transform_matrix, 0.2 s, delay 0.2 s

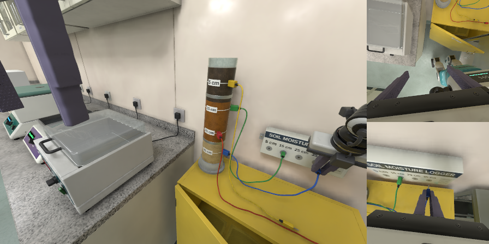R 636 -284 152, 47 -15 -87, -31 -95 0, 12. L 257 270 430, 0 0 -100, 0 -100 0, 128. Base. Camera 157 31 489, 86 30 -42, 33 -94 0
right matrix: 0.825 -0.307 0.475 0.636 -0.267 -0.952 -0.150 -0.284 0.498 -0.003 -0.867 0.152; gripper: 0.012
left matrix: 1.000 0.000 0.000 0.257 0.000 -1.000 0.000 0.270 0.000 0.000 -1.000 0.430; gripper: 0.128
base: 0.000 0.000 0.000

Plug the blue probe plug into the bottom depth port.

right matrix: 0.829 -0.285 0.482 0.641 -0.249 -0.959 -0.139 -0.285 0.501 -0.005 -0.865 0.154; gripper: 0.000
